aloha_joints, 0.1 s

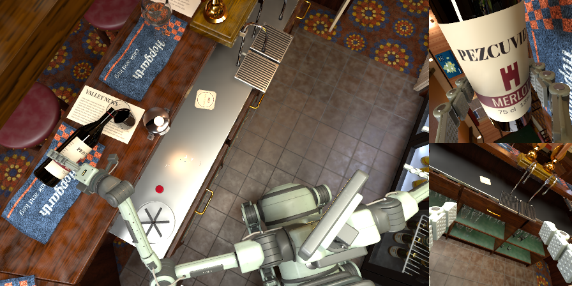R joints 19 64 72 131 -49 100 -1, 267 -301 355, 68 67 -30, 73 -63 27, 116. L joints -9 89 48 90 -138 72 -59, 514 759 374, 65 70 -29, -27 -14 -95, 71. Torso joints 272. Camera 224 349 1273, 23 -6 -97, -27 -96 -1
[-0.152, 1.556, 0.843, 1.578, -2.413, 1.248, -1.037, 0.61, 0.340, 1.118, 1.262, 2.282, -0.862, 1.740, -0.023, 1.00, 0.272]

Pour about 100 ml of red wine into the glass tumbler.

[-0.149, 1.563, 0.844, 1.578, -2.408, 1.255, -1.036, 0.53, 0.340, 1.116, 1.264, 2.282, -0.861, 1.743, -0.023, 1.00, 0.272]
